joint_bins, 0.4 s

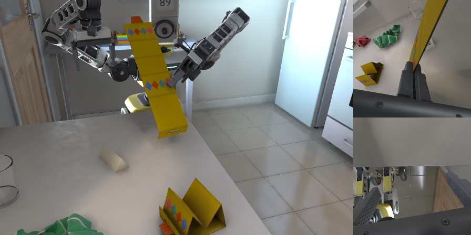R joints 2 126 32 95 -46 115 -158, 296 -362 218, -4 0 -100, 5 -100 0, 110. L joints 138 8 -122 91 -4 6 -87, 486 -167 179, 39 -84 -37, -72 -2 -70, 1. Torso joints 231. Base. Camera 1303 -542 507, -80 39 -45, 44 90 1

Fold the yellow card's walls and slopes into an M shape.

136 136 115 127 136 128 122 255 123 127 120 159 81 41 82 0 128 128 128 128
